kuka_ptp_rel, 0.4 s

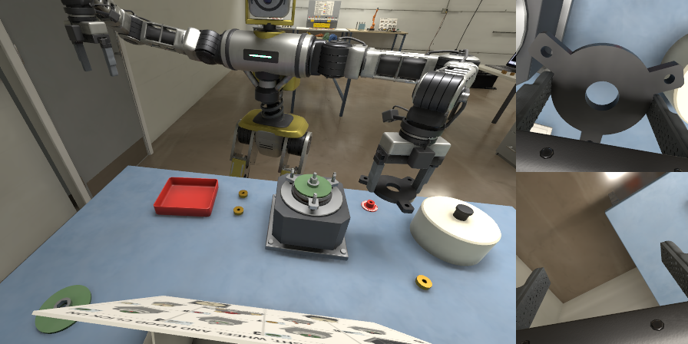R joints 132 80 -104 103 -76 115 -151, 350 -420 332, 0 0 -100, 7 100 0, 110. L joints 89 86 -86 107 91 -92 43, 367 431 175, 0 -1 -100, -37 93 -1, 91. Torso joints 396. Base. Camera 870 303 498, -76 -30 -57, -38 92 2

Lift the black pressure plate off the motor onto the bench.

L: PTP_REL {A1 -10.62, A2 -0.46, A3 -5.96, A4 -4.32, A5 -4.79, A6 15.89, A7 -1.30}
L: GRIP(79.9)
